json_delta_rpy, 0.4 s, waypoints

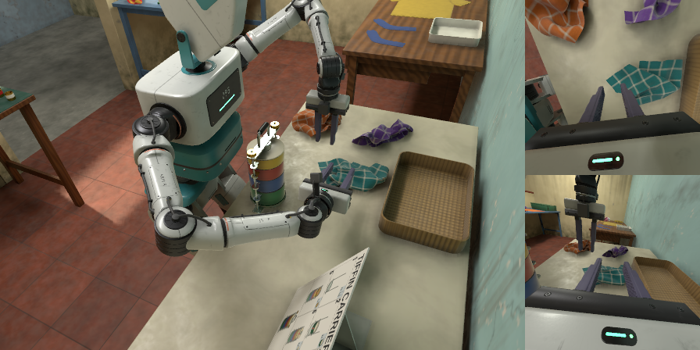R 517 -41 157, 6 98 -18, 100 -7 0, 51. L 419 154 110, 0 0 -100, 100 -4 0, 39. Base. Camera 661 -837 855, -33 67 -66, 92 39 -6

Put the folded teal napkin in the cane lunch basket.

{"right": {"position": {"x": 0.1, "y": 0.1, "z": -0.1}}, "left": {"position": {"x": -10.4, "y": -3.0, "z": -97.6}, "rotation": {"roll": 0.3, "pitch": -1.0, "yaw": -15.4}}}
